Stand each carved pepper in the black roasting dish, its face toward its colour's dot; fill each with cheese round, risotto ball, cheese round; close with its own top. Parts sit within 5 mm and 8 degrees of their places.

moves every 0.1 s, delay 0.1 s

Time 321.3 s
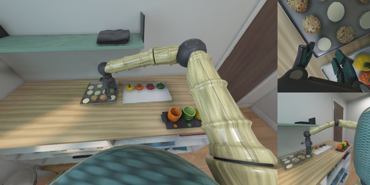C545 R448642381500600500564500577064e558547350 E511545

R496501502
hold
hold
hold
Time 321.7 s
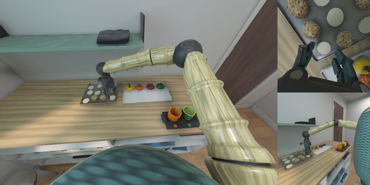C545 R446642382500600500564500577064e555548350 E511545

hold
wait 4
R500500500500500500460
R500500499500500500460
R500500499500500500460
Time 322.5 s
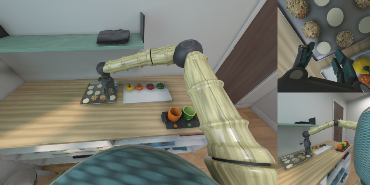C545 R446642382500600501564500577064e556548350 E511545

R500499500500500500460
R500499500500500500472
R500500500
R500501500
